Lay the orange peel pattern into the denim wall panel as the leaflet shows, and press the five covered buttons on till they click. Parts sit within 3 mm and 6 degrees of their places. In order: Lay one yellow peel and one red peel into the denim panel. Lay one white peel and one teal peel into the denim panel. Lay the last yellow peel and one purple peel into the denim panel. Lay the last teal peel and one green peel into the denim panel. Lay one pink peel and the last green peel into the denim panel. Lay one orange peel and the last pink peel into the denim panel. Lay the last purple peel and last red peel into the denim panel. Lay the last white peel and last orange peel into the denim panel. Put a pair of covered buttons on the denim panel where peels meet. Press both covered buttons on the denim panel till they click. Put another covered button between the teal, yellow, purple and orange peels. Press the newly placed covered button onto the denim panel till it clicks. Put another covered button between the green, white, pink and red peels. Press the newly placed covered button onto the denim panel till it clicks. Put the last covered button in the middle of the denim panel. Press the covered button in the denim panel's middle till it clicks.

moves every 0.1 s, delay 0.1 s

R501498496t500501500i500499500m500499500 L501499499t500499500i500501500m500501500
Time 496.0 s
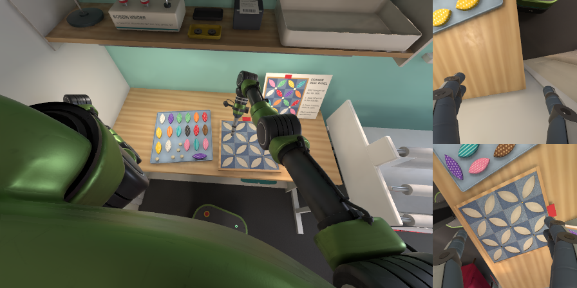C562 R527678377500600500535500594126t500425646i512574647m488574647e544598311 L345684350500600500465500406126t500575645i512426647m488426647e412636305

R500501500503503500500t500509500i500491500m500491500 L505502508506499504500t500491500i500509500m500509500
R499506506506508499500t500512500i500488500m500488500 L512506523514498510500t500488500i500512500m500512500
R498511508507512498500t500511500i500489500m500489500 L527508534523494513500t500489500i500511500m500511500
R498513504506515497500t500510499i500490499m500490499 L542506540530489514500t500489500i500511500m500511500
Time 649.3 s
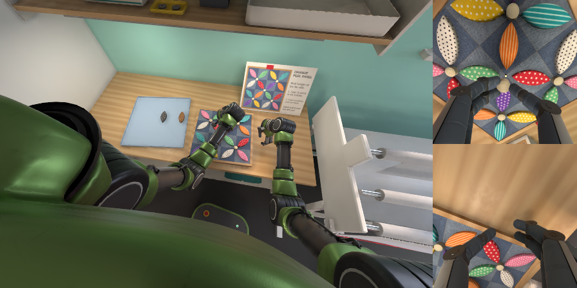C562 R566699363500600500537500407029t500476645i512523646m488523647e560648261 L509699381500600501439499580013t500515644i512485646m488486646e471648294

hold
hold
L499499499
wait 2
L498509501500501500500
L498518503
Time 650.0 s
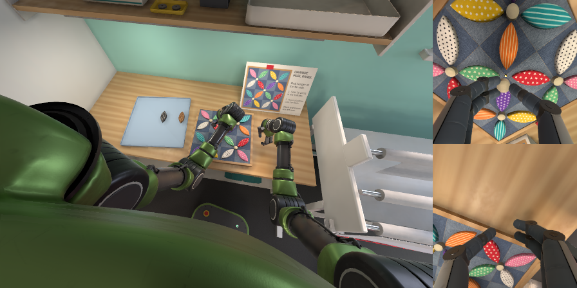C562 R566699363500600500537500407029t500476645i512523646m488523647e560648261 L509699381500600501439500580013t500515644i512485646m488486646e471648294

L498524504
L499523502499500500500
L499518501
L500513500500500500500
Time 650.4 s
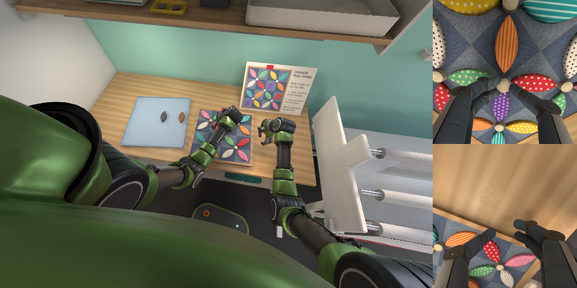C562 R566699363500600500537500407029t500476645i512523646m488523647e560648261 L508708382500600500440500580013t500515644i512485646m488486646e471647295

L500507499
hold
L499501499
hold
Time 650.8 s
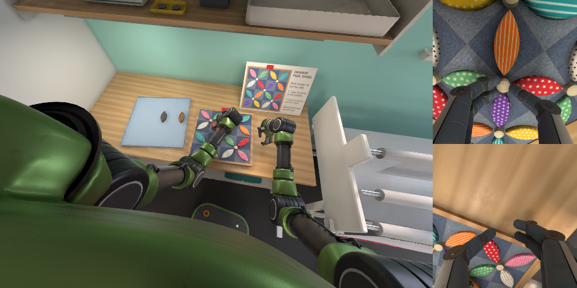C562 R566699363500600500537500407029t500476645i512523646m488523647e560648261 L508710382500600500440500580013t500515644i512484646m488486646e472647296

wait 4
Lt500489496i500511496
L500500499t500492497i500508497m500508497
L500501499t500498499i500502499m500502499
Lt500501500i500499500m500499500
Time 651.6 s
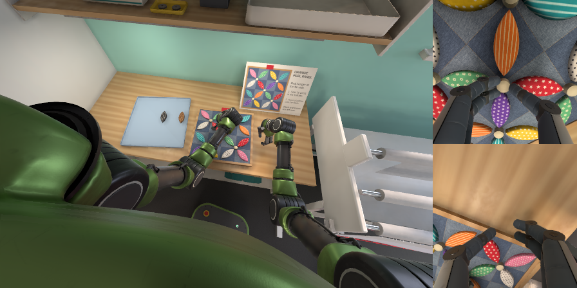C562 R566699363500600500537500407029t500476645i512523646m488523647e560648261 L508710382500600500440500580013t500515644i512484646m488486646e471647296

L499500499t500502500i500498500m500498500
L499498499t500504500i500497500m500497500
L499493499t500505501i500497500m500497500
L500487499t500505501i500497500m500497500
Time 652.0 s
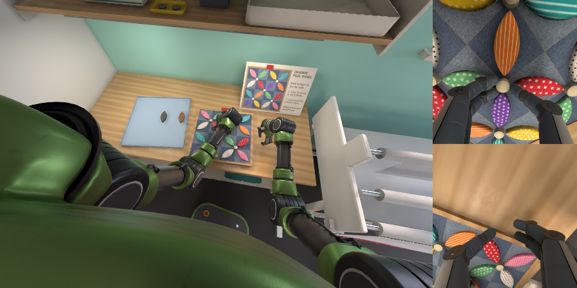C562 R566699363500600500537500407029t500476645i512523646m488523647e560648261 L508710382500600500440500580018t500517644i512481646m488482646e471647296

L501485497t500504501i500499500m500497500
L504486494i500499500m500497500
L508492487t500502500i500499500
L511497483t500502500
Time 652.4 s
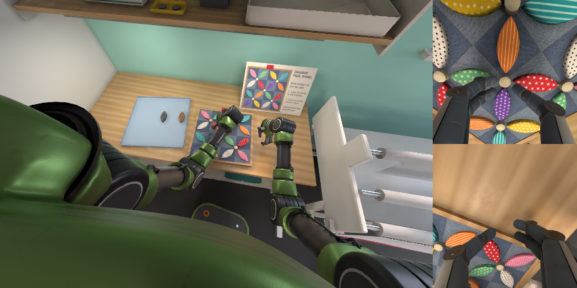C562 R566699363500600500537500407029t500476645i512523646m488523647e560648261 L509706381500600500440500580025t500521645i512479646m488479646e471647295

L508505486
L504510492
L501513497
L500513499
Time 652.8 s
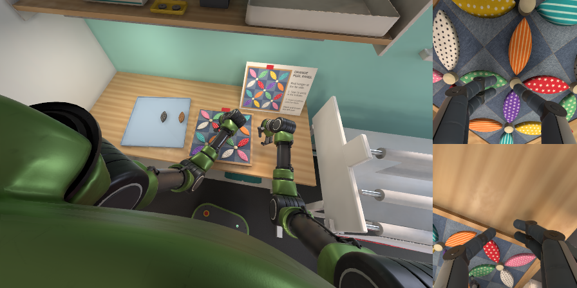C562 R566699363500600500537500407029t500476645i512523646m488523647e560648261 L512708377500600500440500580028t500523645i512478646m488478646e471648293

Lt500501501i500499501
L500507498
L500507498
L500505498t500503502
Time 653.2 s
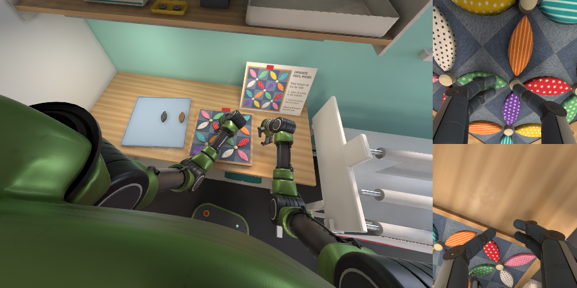C562 R566699364500600500537500407029t500476645i512523646m488523647e560648262 L512709378499600501440499580027t500522644i512477647m488478646e472648294

L500499498
R499497497 L499490496t500504502
R499488487 L494472488t500504502
R498477474 L488454478t500501501
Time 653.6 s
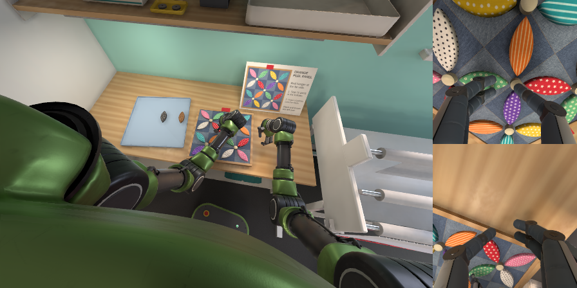C562 R566699363500600500537500407029t500476645i512523646m488523647e560648261 L511707376499600500440500580030t500524646i512477647m488478646e471648292

R497467462 L482445467t500499499
R496460455 L479444460t500498499
R496458452 L478448458
R497460455 L479454460
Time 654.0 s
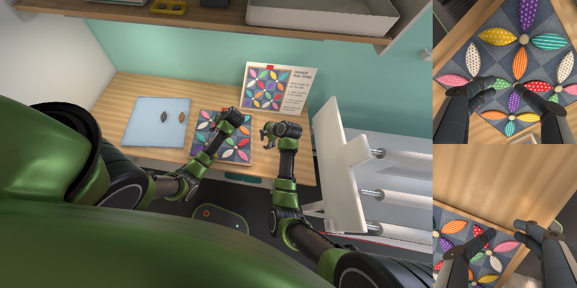C562 R565687350500600501537501407029t500476645i512523646m488523647e558651252 L506688366500600501440500580029t500524646i512477647m488478646e466651285

R498470465 L483466470
R499480477 L488478480
R499490489 L494490489
L498496495
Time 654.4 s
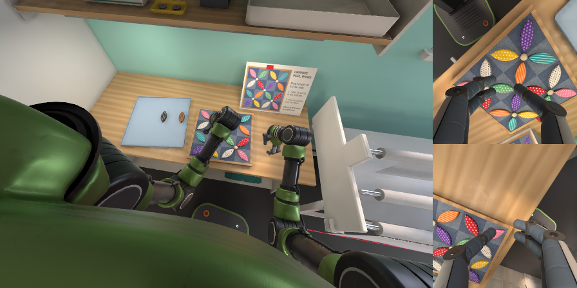C562 R564677339500600501537501407029t500476645i512523646m488523647e557653243 L500677356500600500440500580029t500524646i512477647m488478646e462653278

hold
hold
hold
hold
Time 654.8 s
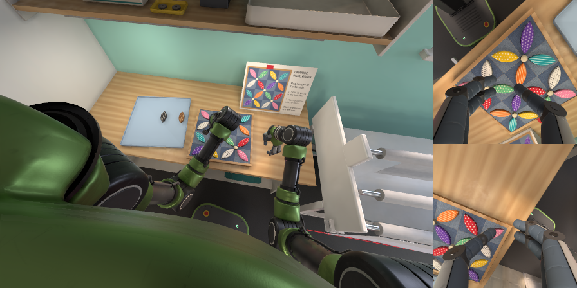C562 R564677338500600500537500407029t500476645i512523646m488523647e557653243 L500677355500600500440500580029t500524646i512477647m488478646e461653278

hold
hold
hold
hold
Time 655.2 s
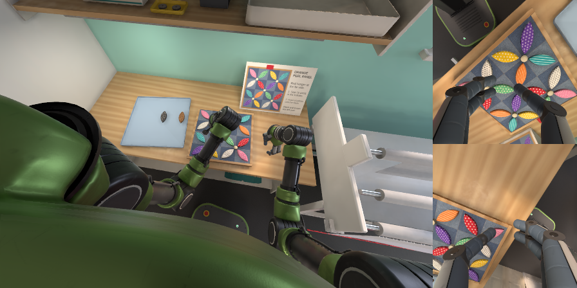C562 R564677339500600500537500407029t500476645i512523646m488523647e557653243 L500677355500600500440500580029t500524646i512477647m488478646e461653278

hold
hold
hold
hold
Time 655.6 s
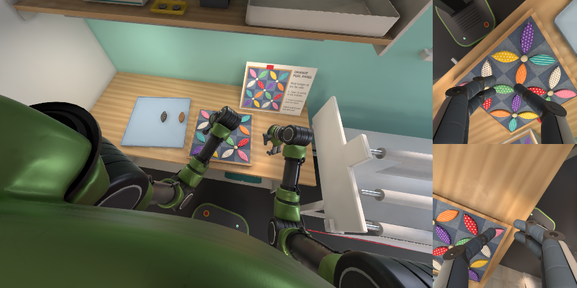C562 R564677339500600500537500407029t500476645i512523646m488523647e557653243 L500677355500600500440500580029t500524646i512477647m488478646e461653278

done
